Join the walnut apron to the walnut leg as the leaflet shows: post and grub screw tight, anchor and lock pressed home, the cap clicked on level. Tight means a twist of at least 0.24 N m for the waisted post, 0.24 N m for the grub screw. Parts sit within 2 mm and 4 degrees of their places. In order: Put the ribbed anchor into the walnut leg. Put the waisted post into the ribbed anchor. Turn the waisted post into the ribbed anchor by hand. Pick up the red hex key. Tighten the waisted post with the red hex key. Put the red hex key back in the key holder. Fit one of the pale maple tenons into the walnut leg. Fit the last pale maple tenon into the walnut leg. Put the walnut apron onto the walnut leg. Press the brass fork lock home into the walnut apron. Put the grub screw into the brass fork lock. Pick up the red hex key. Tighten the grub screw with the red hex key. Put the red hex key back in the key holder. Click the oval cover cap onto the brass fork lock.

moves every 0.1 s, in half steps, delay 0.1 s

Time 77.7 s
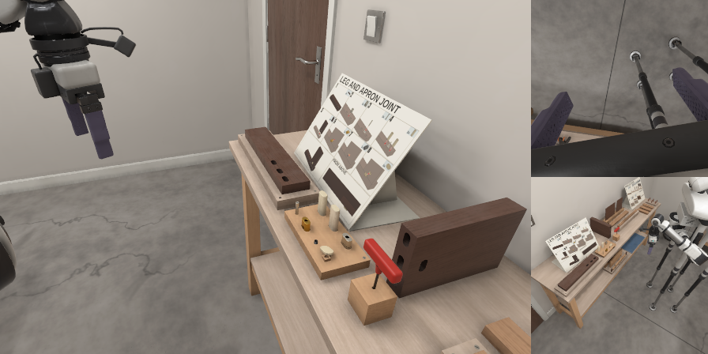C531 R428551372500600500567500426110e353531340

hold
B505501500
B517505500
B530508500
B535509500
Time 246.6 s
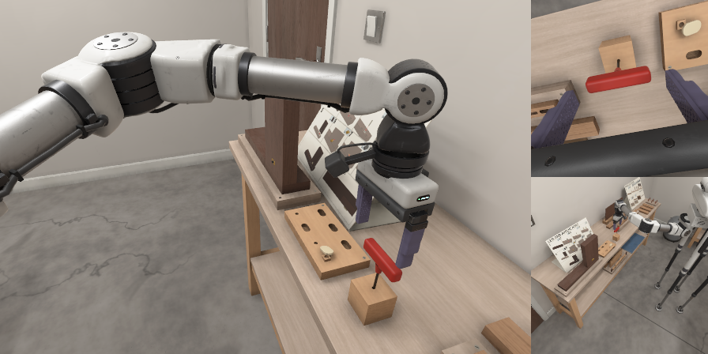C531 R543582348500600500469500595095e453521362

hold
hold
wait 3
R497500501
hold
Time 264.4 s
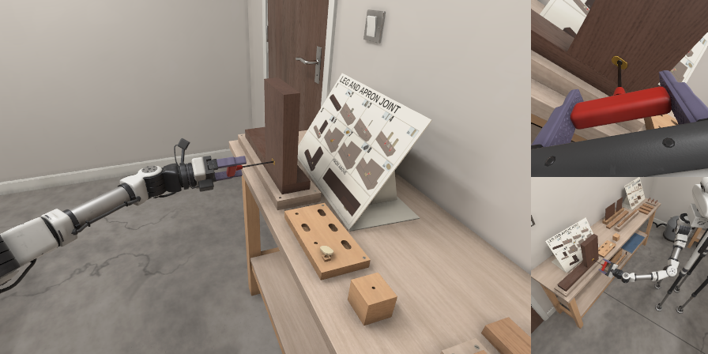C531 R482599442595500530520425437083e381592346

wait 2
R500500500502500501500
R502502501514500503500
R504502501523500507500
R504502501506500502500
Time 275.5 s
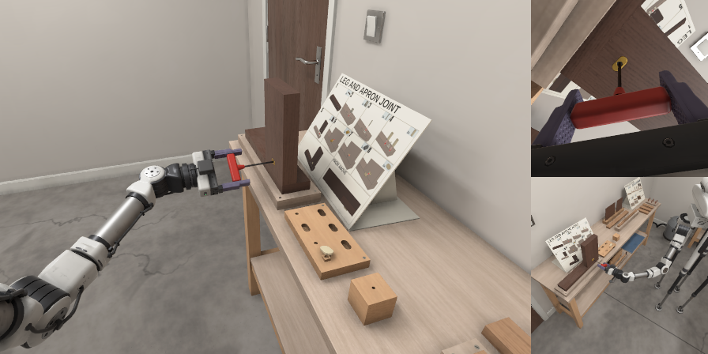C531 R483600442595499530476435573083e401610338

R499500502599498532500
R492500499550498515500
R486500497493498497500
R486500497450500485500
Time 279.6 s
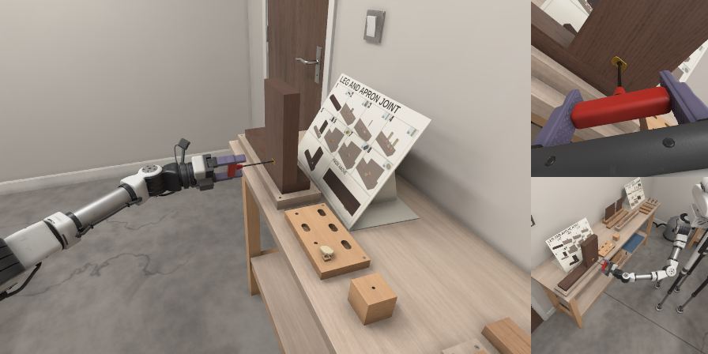C531 R482599442595500530518420442083e383595346

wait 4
R503502499507500503500
R503504497522498509500
R505504498515498506500
R504502501490500498500
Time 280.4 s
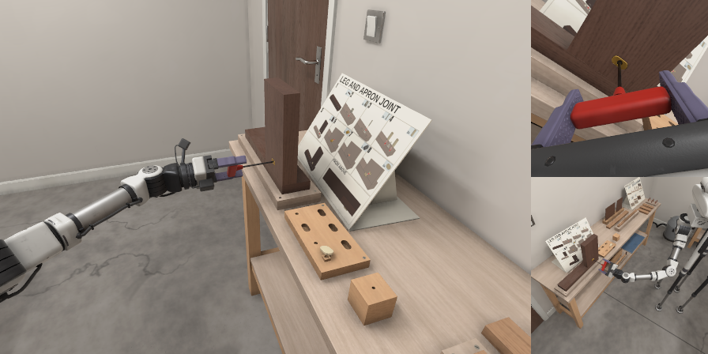C531 R482600442595500531521426435083e383596345

R504502501469502492500
R504502501463500490500
R504502501481500495500
R502500501509500504500
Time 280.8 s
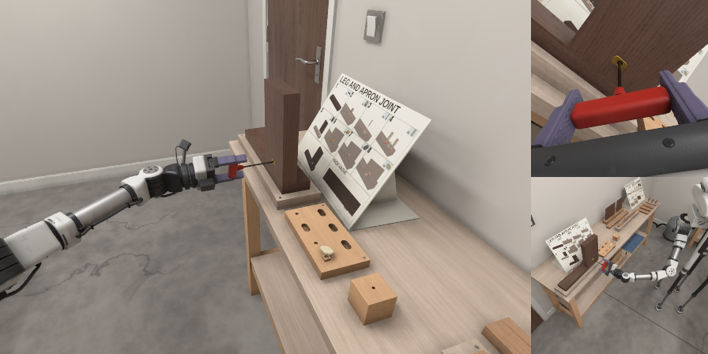C531 R483600442595499531515414451083e383594346

R502500501521500508500
R504500501
hold
R504500501
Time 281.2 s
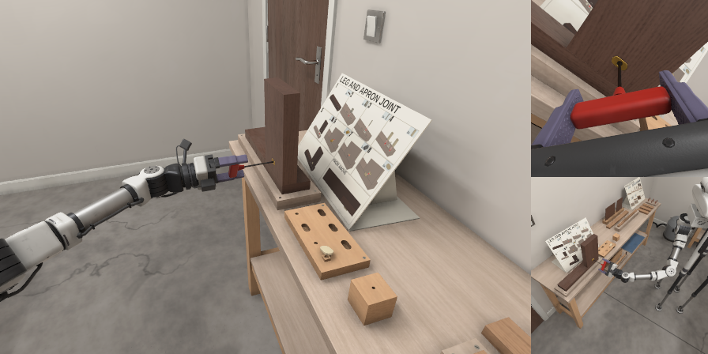C531 R483600442595500531518420443083e383595346

hold
hold
R502500501544500515500
R504500501590500528500
R504500501609500533500
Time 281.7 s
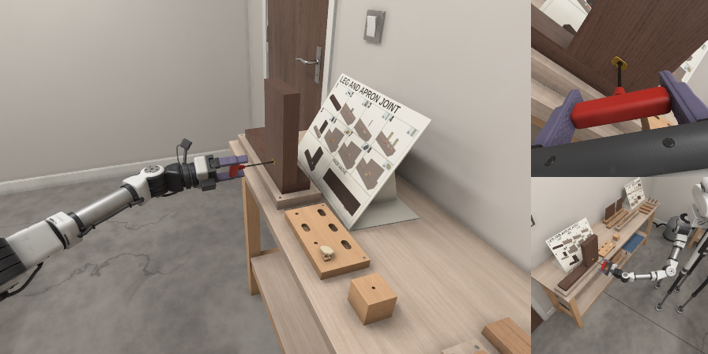C531 R483600442595500530521427435083e384595346

R504500501611498534500
R504500501611498534500
R504502501611498534500
R504502501611500534500
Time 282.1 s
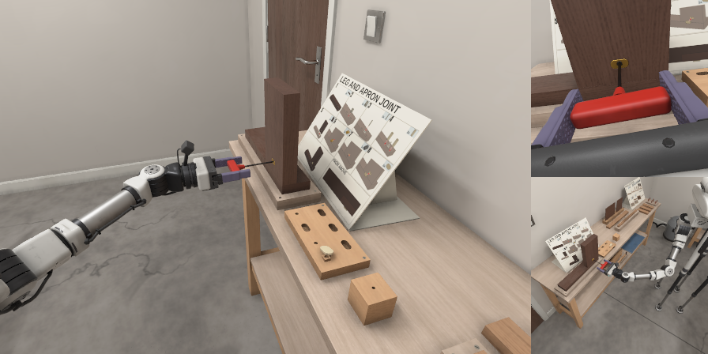C531 R483599442595500530530511405083e389601343

R504502501611498534500
R504502501613498535500
R504502501613498535500
R504502501611500534500
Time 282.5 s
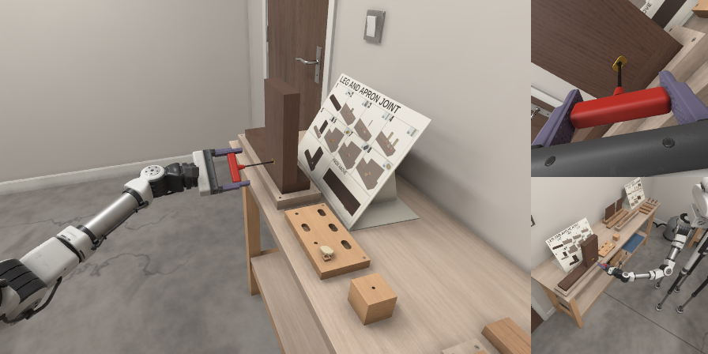C531 R483600442595500530521575437083e392604341

R504502501611498534500
R504502501611498534500
R504502501611498534500
R504500501610500536500
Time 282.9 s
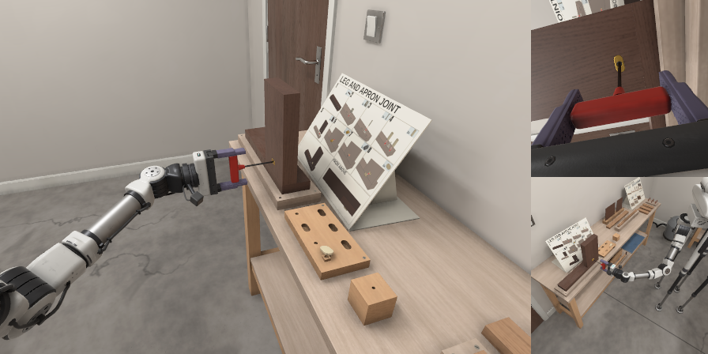C531 R483600442595499530494598520083e396607340

R504502501610500536500
R504502501613500535500
R502502501613500535500
R502502501611498534500
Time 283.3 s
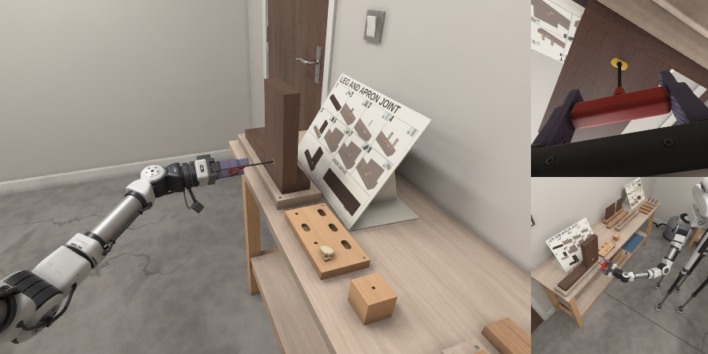C531 R483600442595499530474549583083e399608339

R502502501611498534500
R504502501610500536500
R503502503610500536500
R504502501610500536500
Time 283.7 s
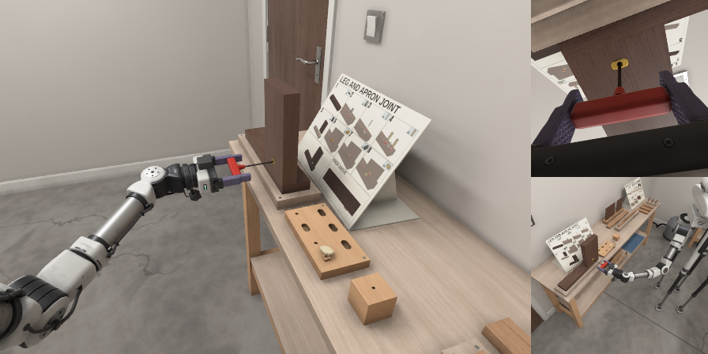C531 R483600442595499530470479593083e401609338

R502502501610500536500
R502502501610498536500
R502502501601500532500
R496502500549500517500
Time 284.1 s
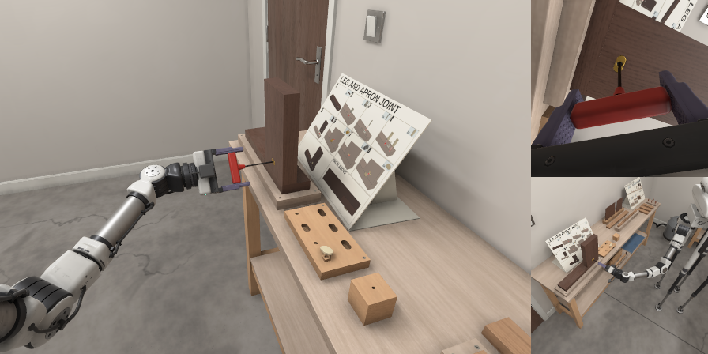C531 R483600442595499530484413547083e403610338

R488502498492500499500
R488502498452500486500
R493502497431500480500
R498498499413500475500
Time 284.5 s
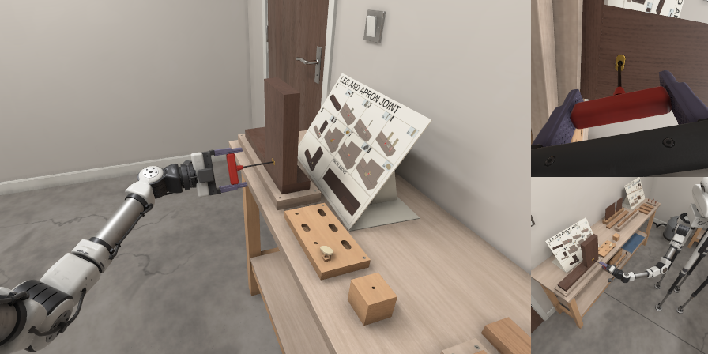C531 R482600442595499530485413546083e402611337

R500498500400500470500
R500498500393500466500
R500500500391500465500
R500500500391500467500
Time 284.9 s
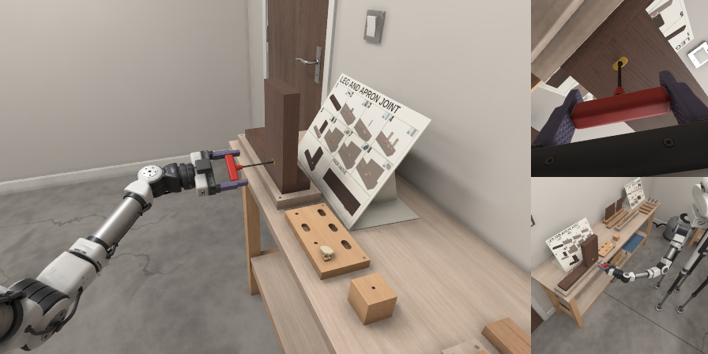C531 R482600442595500530471470591083e401610337

R500500500391500467500e485492505
R501500498391500467500
R500498500391500467500
R501498498391500465500
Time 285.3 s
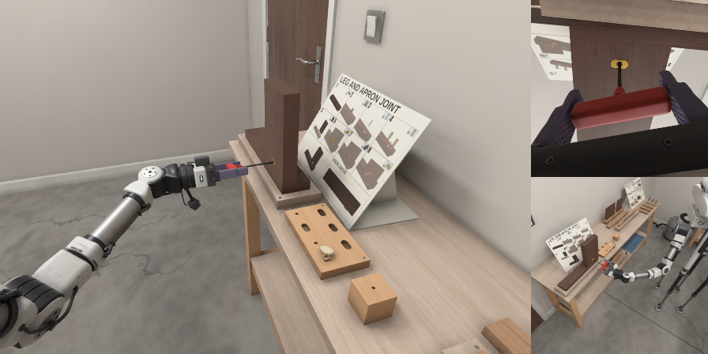C531 R482600442595500530472541587083e398609338

R500500500391500467500
R500500500391500467500
R499498502391500467500
R500498500391500467500
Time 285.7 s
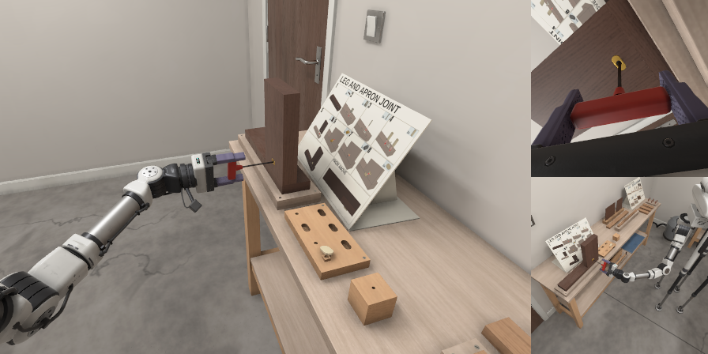C531 R482600442595500530491595531083e396608339

R500498500391500467500
R500500500391500467500
R500500500391500467500
R500500500391500467500
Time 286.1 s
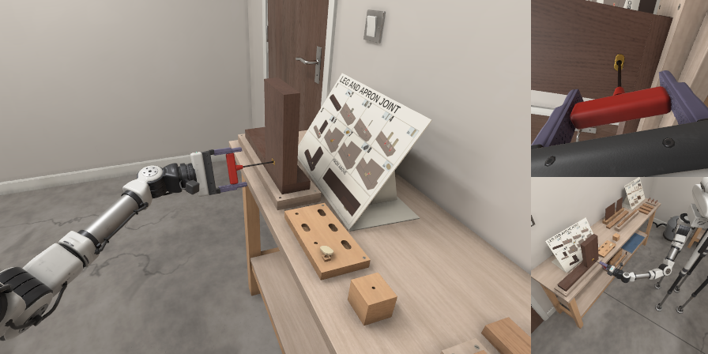C531 R482600442595500530515588454083e393606340

R500500500391500467500
R500500500391500467500
R497498501391500467500
R500498500391500467500
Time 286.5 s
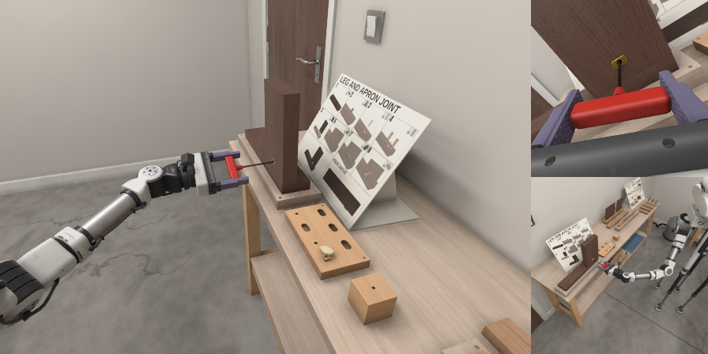C531 R482600442595500531530524408083e390603341

R500500500391500467500
R500500500391500467500
R500500500399500468500
R500500500435502479500
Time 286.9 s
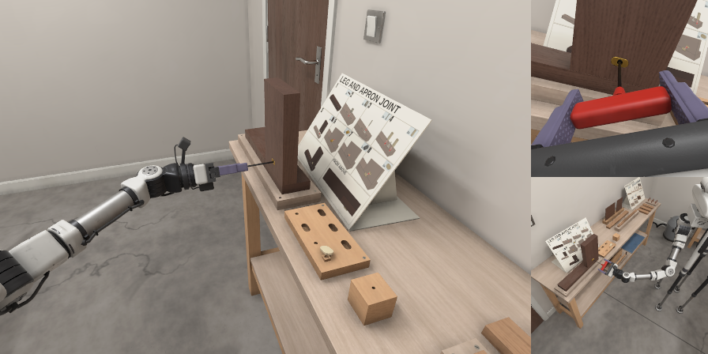C531 R482600442595500531526445421083e385599343

hold
hold
R500500500500498500500
hold
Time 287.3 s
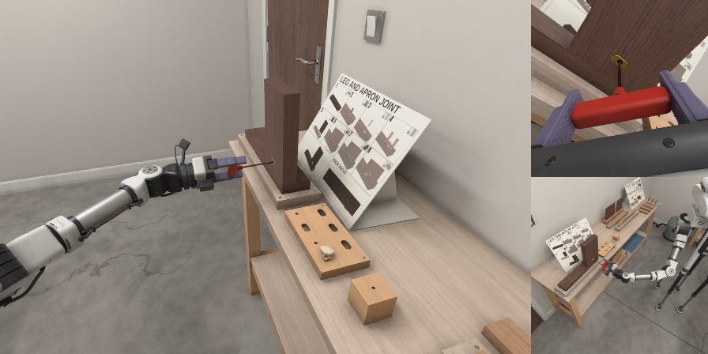C531 R482600442595500530519422440083e384597344

R500500500500500500500
hold
hold
hold
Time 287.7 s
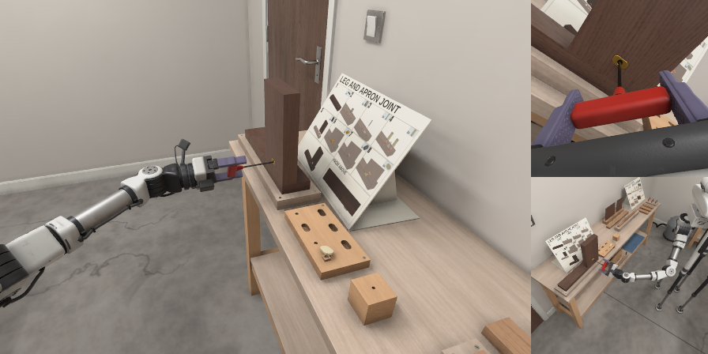C531 R482600442595500530519422440083e384597344

R500498500
R502498501
R506498502
R507500503
R507500503
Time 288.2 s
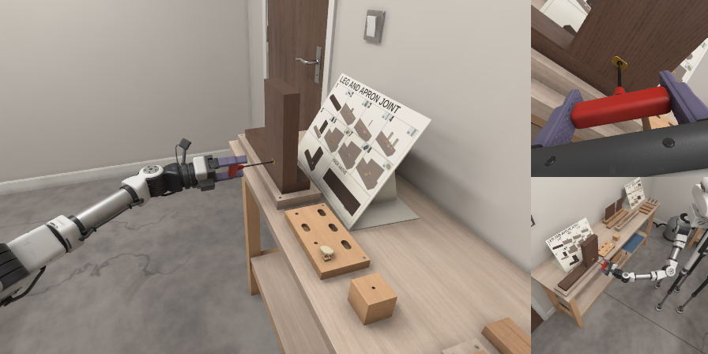C531 R483600442595500530519422440083e385597345

R507500503
R507500503
R500500500
hold
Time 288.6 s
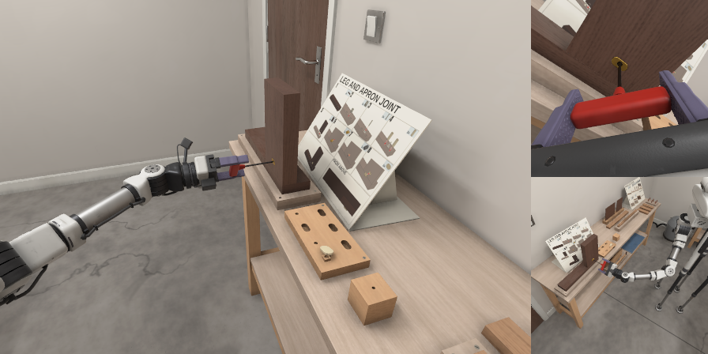C531 R483599442595500530519422440083e385597345

hold
hold
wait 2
R500500500544500513500
R500500500588500527500
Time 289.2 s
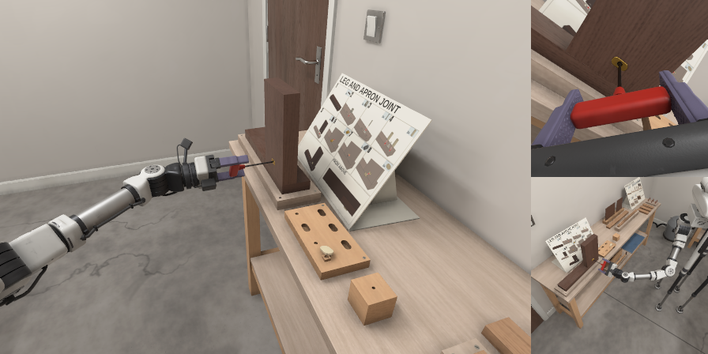C531 R483600442595500530520424438083e385597345

R500500500609498533500
R500500500609498533500
R500500500609500533500
R500500500609500533500
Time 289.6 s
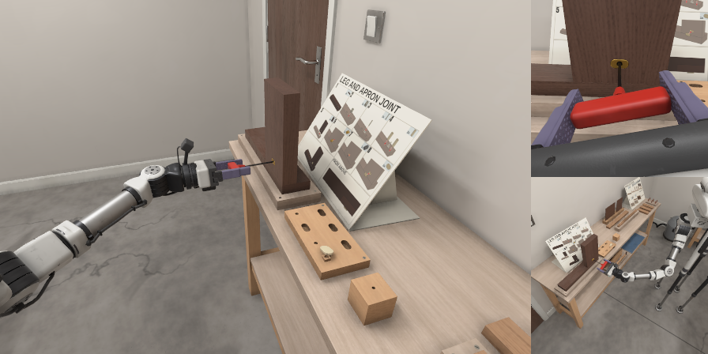C531 R483600442595500531531495405083e389602343

R500500500609498533500
R500500500611498534500
R500500500611498534500
R500500500609500533500
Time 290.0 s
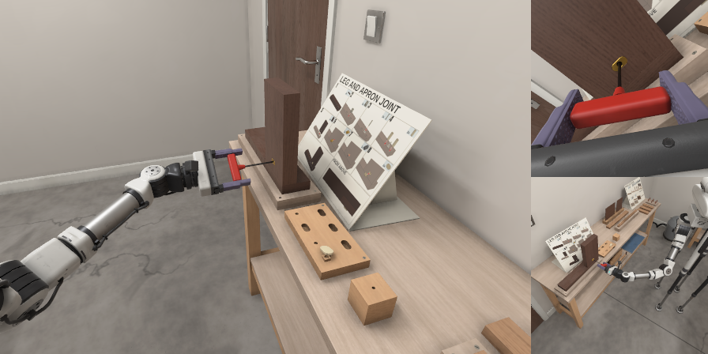C531 R483599442595500531522571433083e393605341

R500500500609500533500
R500500500611500534500
R500500500611498534500
R500500500609500533500
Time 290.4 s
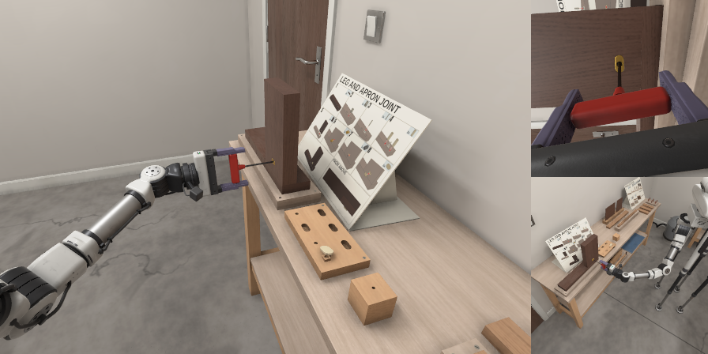C531 R483600442595500531499600505083e396607339

R500500500609500533500
R499500502611500534500
R500500500611500534500
R500502500611500534500
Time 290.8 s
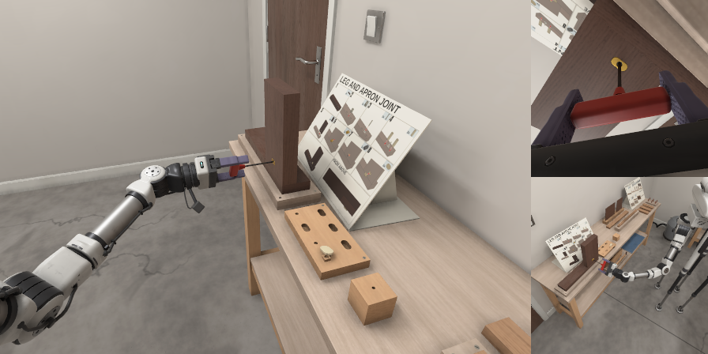C531 R484600442595499530477564574083e399609339

R500502500611500534500
R499502502611500534500
R500500500609500533500
R500500500609500535500
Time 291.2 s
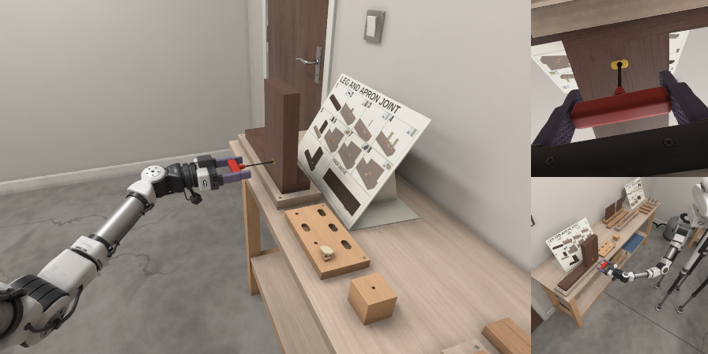C531 R484600442595499530470496595083e401609338

R500500500610498536500
R500502500611500534500
R499502502611500534500
R497500501599500532500
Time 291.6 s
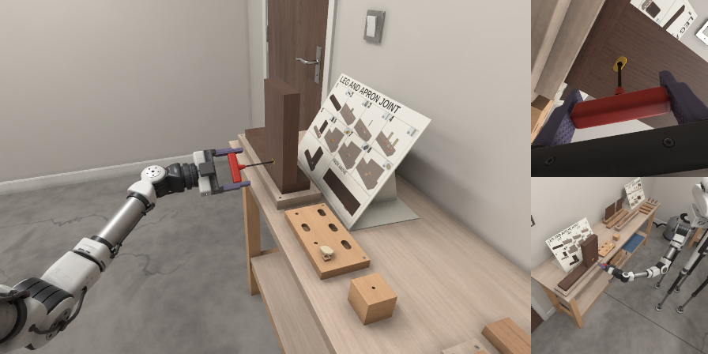C531 R484600442595499530482417553083e404610338

R492500499549500517500
R486500497492500499500
R486500497452500486500
R496500499431500480500
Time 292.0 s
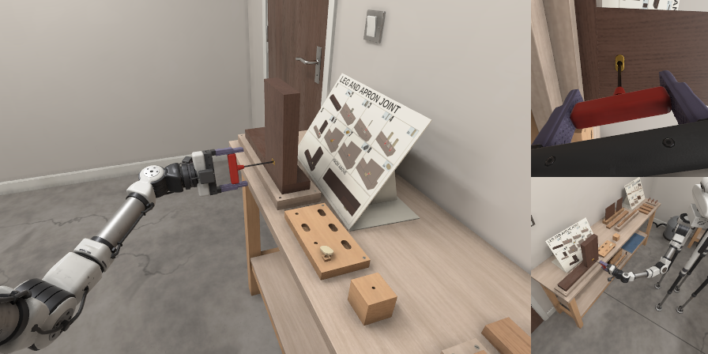C531 R482600442595499530490404528083e403611337

R501500498414500473500
R500498500400500470500
R500498500393500467500
R501500498391500467500
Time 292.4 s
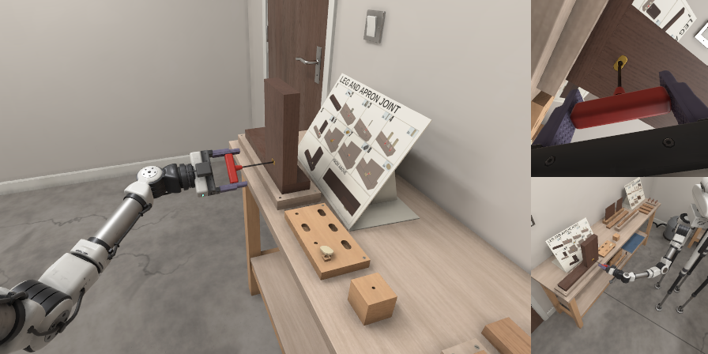C531 R482600442595500530476440576083e402611337

R501500498391500465500
R500498500391500465500
R500498500391500467500
R500500500393500467500e483492504
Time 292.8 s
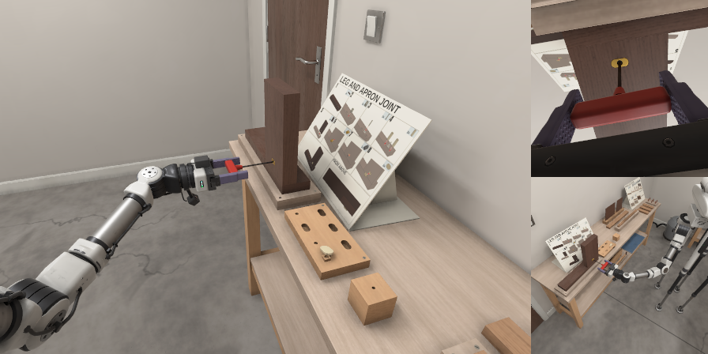C531 R482600442595499530470518594083e401610337

R501500498393500467500
R500500500391500467500
R500498500391500467500
R499500502391500467500
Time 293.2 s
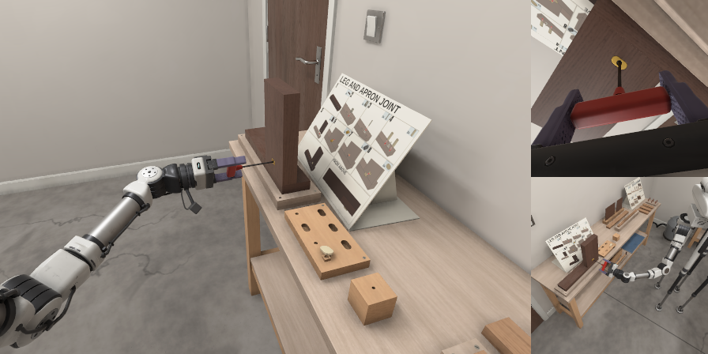C531 R482600441595499531487589543083e397608338

R500498500391500467500
R501500498391500467500
R500498500391500467500
R499500502391500465500
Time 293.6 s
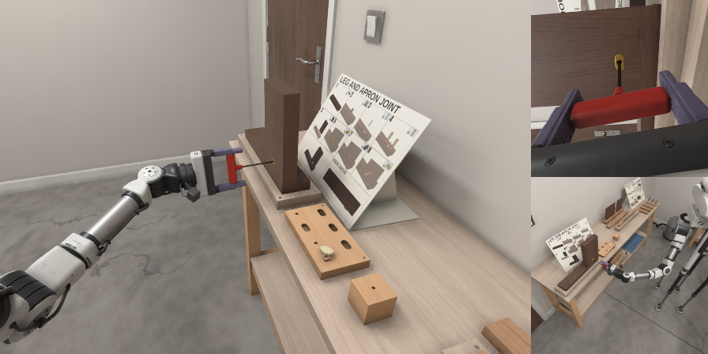C531 R482599441595500531511594467083e394607339

R500500500391500465500
R500500500391500467500
R500498500391502467500
R500500500391502467500
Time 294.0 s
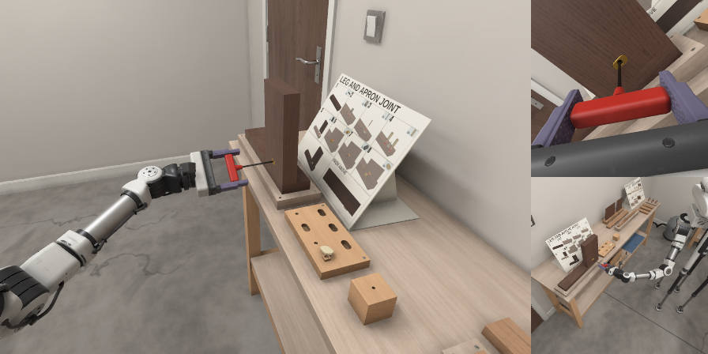C531 R482599442595500531528547416083e392605340

R499500502391500467500
R500500500391500467500
R500498500391502467500
R498500499399502468500
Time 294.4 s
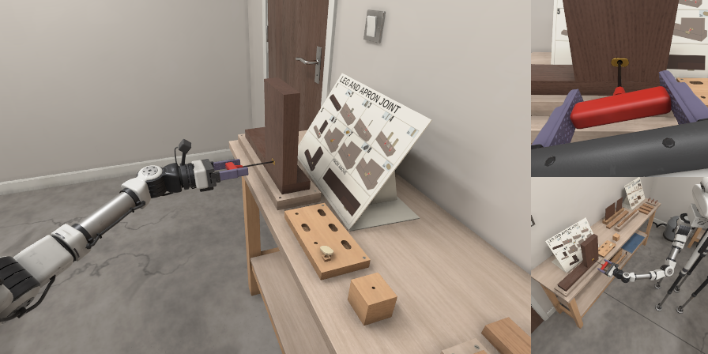C531 R482600442595500531528457414083e387600342

R500500500435500479500
R500500500475500493500
hold
R500500500500500500500
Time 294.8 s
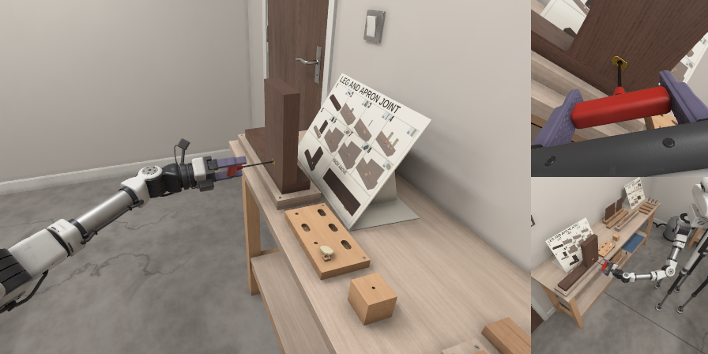C531 R482600442595500530520425437083e385599343

hold
R503500499
R504500500
R506500502
R506500502
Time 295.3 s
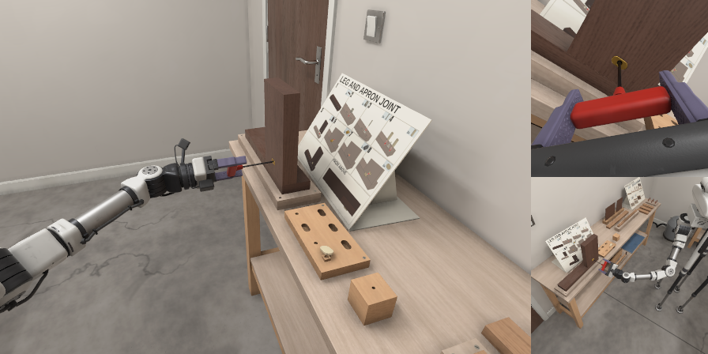C531 R482600442595500530520425437083e386599344

R507500503
R509500504
R507500503
R500500500
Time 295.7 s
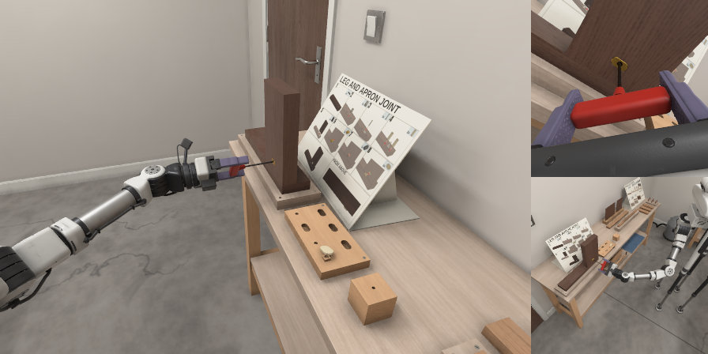C531 R484600442595500530520425437083e387598344

hold
hold
hold
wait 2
R500500500542500514500
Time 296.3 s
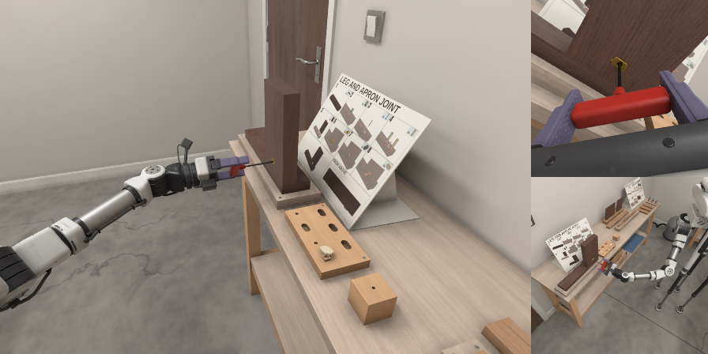C531 R484600442595500530520425437083e387598344

R500500500584498526500
R500500500606498532500
R500500500605498534500
R500500500607500534500
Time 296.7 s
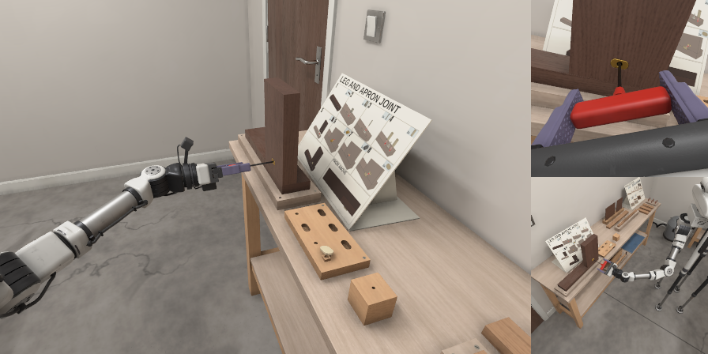C531 R484600442595499531529466410083e389601343

R500500500607500534500
R500500500606500532500
R500500500606498532500
R500500500607498533500
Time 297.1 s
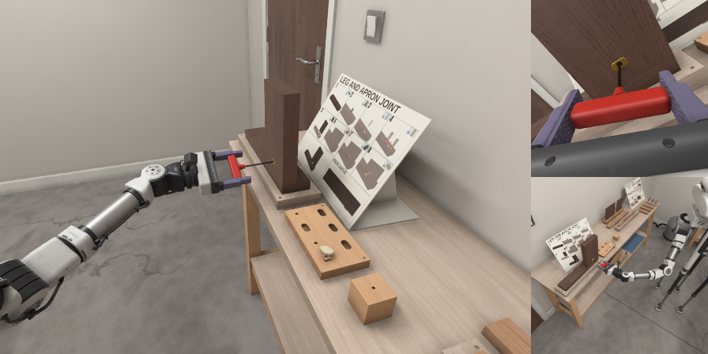C531 R484599442595500531526553419083e393605341

R500500500607500534500
R500500500607500534500
R500502500607500533500
R500502500606500532500
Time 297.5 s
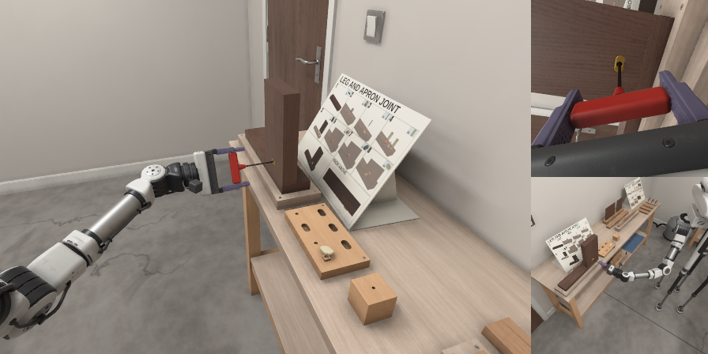C531 R484599442595500531509596472083e395607340

R500502500606500532500
R500500500607500534500
R499500502607500534500
R500502500607500534500
